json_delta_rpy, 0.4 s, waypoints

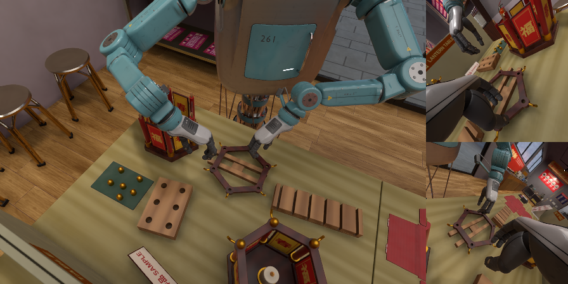R 433 -269 952, 0 0 -100, 29 96 0, 31, tips 15 24 124, 24 70 126, 6 70 125. L 374 -62 869, 0 0 -100, -52 86 0, 31, tips 15 -24 124, 24 -70 125, 7 -70 125. Base. Camera 809 -261 1500, -60 5 -80, 6 100 3

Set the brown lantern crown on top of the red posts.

{"right": {"position": {"x": 12.0, "y": 38.5, "z": -29.6}, "rotation": {"roll": -0.3, "pitch": 0.0, "yaw": 25.5}, "thumb": {"thumb_x": 0.0, "thumb_y": -0.4, "thumb_z": 0.1}, "index": {"index_x": 0.2, "index_y": -0.2, "index_z": 0.5}, "middle": {"middle_x": 0.0, "middle_y": 0.1, "middle_z": 0.1}}, "left": {"position": {"x": -0.1, "y": 0.0, "z": 0.1}, "grip": 0.33, "thumb": {"thumb_x": 0.1, "thumb_y": 0.3, "thumb_z": 0.0}, "index": {"index_x": 0.0, "index_y": -0.1, "index_z": 0.0}, "middle": {"middle_x": 0.0, "middle_y": -0.1, "middle_z": 0.0}}}
